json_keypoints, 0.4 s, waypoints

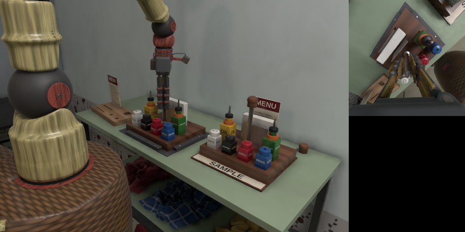R 509 9 131, -1 0 -100, -87 -50 0, 24. Base. Camera -282 -547 460, 78 50 -37, 54 -84 1
{"arm": {"points": [510.1, 8.3, 250.5, 528.3, 19.7, 130.4, 490.3, -2.1, 130.6]}, "base": [0.0, 0.0, 0.000]}

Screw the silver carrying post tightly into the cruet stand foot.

{"arm": {"points": [509.8, 8.1, 250.3, 513.7, 21.3, 130.4, 505.5, -4.3, 130.3]}}
